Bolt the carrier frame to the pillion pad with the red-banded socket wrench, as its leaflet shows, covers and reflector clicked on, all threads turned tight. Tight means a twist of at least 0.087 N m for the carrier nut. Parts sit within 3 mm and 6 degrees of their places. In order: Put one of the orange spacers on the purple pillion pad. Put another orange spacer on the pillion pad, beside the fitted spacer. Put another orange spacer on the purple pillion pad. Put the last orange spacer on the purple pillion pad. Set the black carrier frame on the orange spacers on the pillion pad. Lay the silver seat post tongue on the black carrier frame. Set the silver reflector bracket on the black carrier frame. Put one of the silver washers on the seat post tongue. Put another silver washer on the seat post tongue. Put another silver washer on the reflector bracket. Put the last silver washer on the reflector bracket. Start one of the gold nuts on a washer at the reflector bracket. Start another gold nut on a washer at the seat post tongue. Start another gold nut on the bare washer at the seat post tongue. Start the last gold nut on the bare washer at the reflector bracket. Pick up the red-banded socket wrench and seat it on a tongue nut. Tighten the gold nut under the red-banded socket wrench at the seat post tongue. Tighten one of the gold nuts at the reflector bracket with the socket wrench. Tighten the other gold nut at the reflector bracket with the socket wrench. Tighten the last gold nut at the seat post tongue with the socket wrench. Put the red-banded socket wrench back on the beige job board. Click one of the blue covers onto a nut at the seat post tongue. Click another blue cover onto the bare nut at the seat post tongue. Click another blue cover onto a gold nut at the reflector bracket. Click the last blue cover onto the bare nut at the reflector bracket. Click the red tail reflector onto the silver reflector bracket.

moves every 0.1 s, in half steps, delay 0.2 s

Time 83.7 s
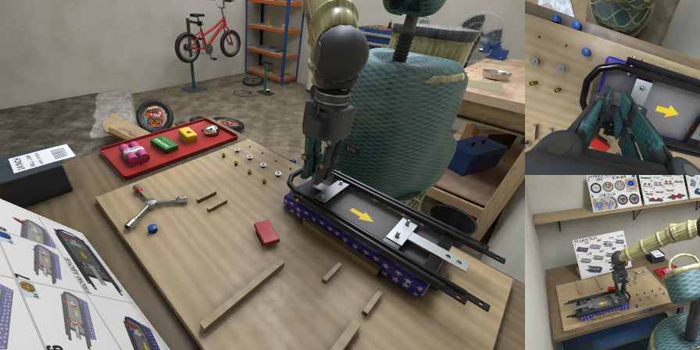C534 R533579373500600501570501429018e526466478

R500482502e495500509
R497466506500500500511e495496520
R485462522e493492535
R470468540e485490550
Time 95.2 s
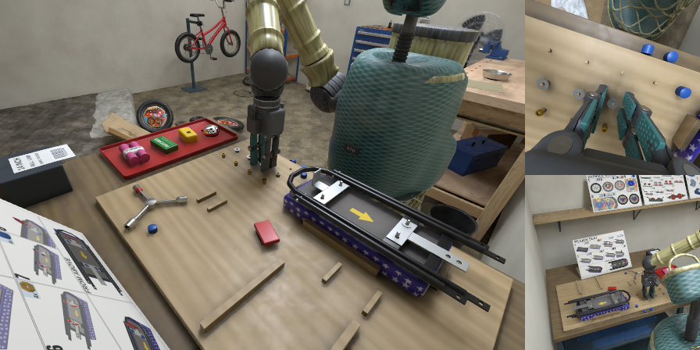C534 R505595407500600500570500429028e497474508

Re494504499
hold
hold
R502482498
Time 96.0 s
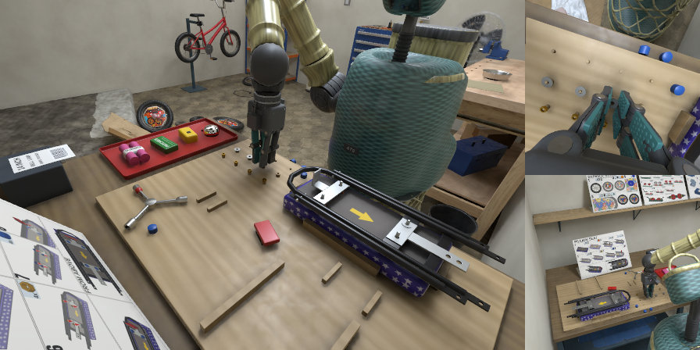C534 R505591407500600500570500429014e498473510

R547442436e532486456
R554444429e536486446
R559450425e537490440
R562464420e536496432
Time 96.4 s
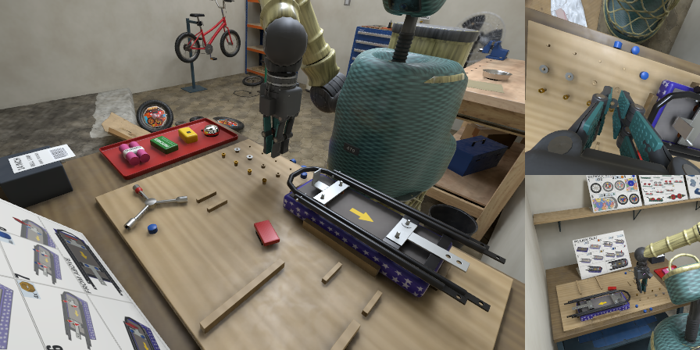C534 R513578396500600500570500429014e504470504

R562478416e537500424
R563490414e538504418
R564498416e536508416
R566504416e538512416
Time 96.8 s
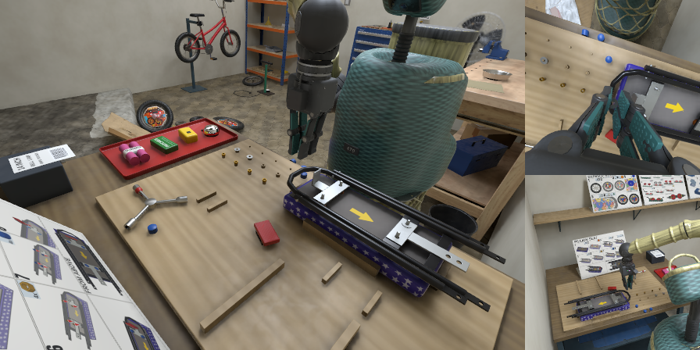C534 R526569379500600501570501429014e512469489

R565508414e540516417
R562510416e540520419
R562512418e539522421
R557514427
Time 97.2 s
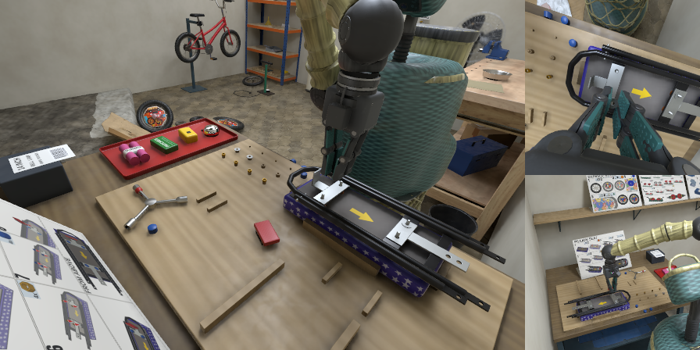C534 R540570360500600501570501429014e521472470

R550514432
R543514441
R537516451
R530518462e513522463
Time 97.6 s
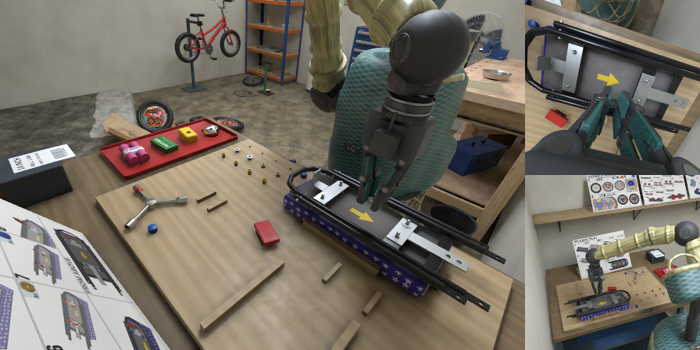C534 R552572345500600501570501429014e530477453

R520520473e506520473
R508522485
R503518494
R502510500
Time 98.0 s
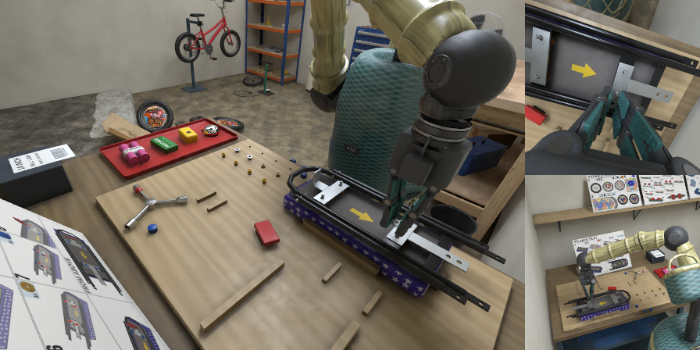C534 R560576334500600501570501429014e535481444

hold
hold
hold
R504502503
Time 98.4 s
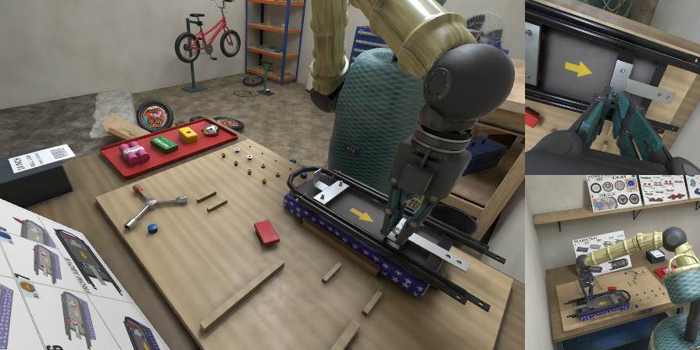C534 R560579333500600500570500429014e535482443

R507506507
R509510507
R507510505
R504512503
R502510500
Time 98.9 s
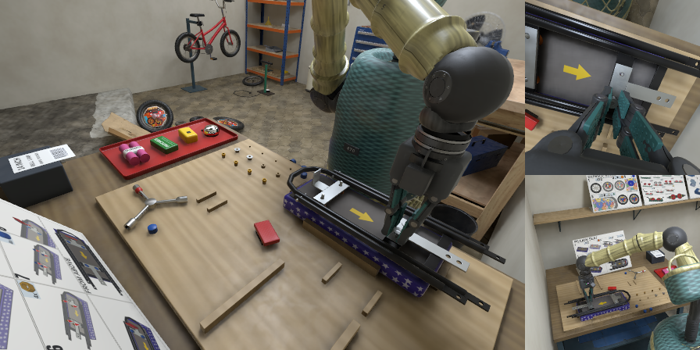C534 R562580334500600500570500429014e535482444

R500508500
hold
hold
R500498500500500500508
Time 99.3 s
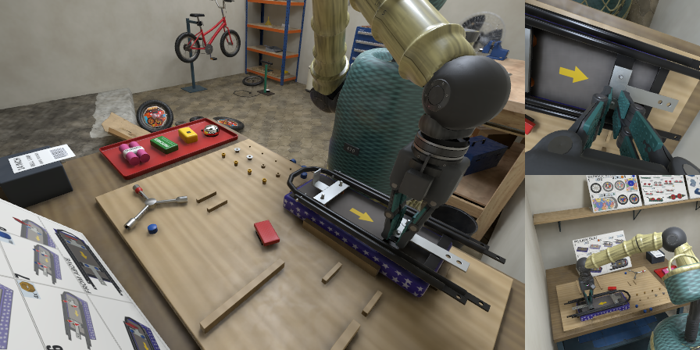C534 R562582334500600500570500429014e536482443

hold
hold
hold
R500498502500500500506
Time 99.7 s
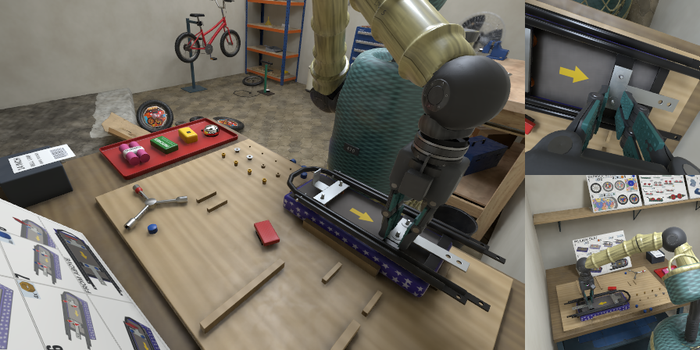C534 R562582334500600500570500429022e536482443

R495484505
R490468511
R476466527
R461476545e467478546
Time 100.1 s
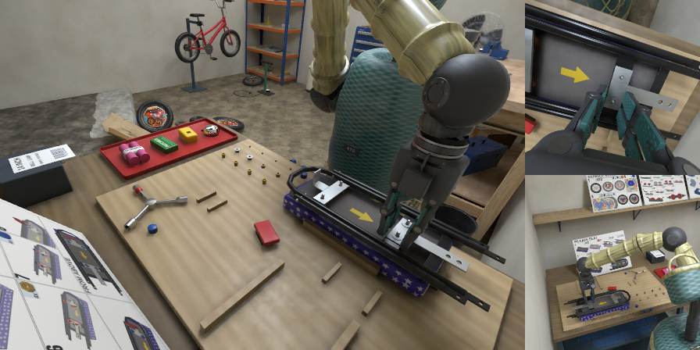C534 R562581335500600501570500429028e536481444

R447484561e455476558
R438488570e454476566
R435490576e456476573
R433492577e457480575
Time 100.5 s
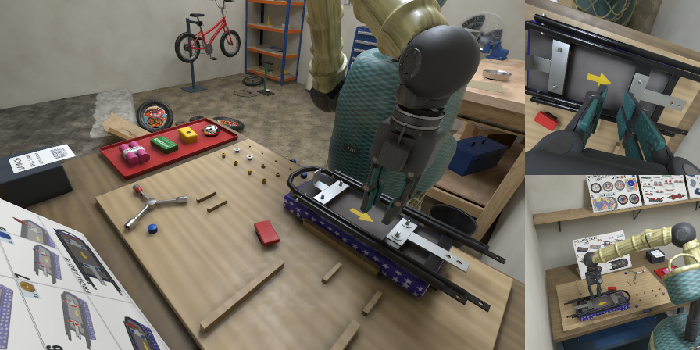C534 R554575344500600500570500429028e529477454

R431490575e457482575
R433490575e459484575
R433490577e461488577
R433492577e461492577
